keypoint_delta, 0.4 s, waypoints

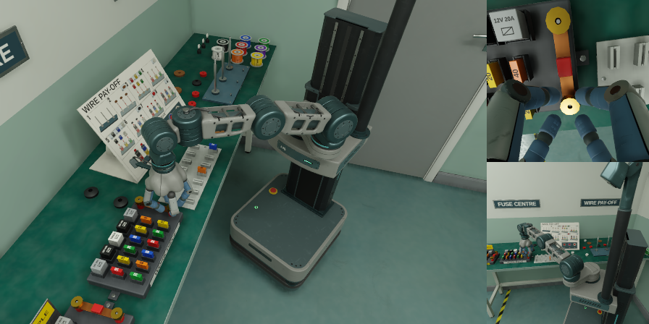R -176 792 622, 0 100 0, 92 0 40, 34, tips 0 -27 157, 26 0 158, 0 27 158, -26 0 157. Base. Camera 869, 3 70 71, 100 -5 0

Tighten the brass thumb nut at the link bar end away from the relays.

R500500502513500488487500511t500500500i500500500m500500500r500500500 B500500500
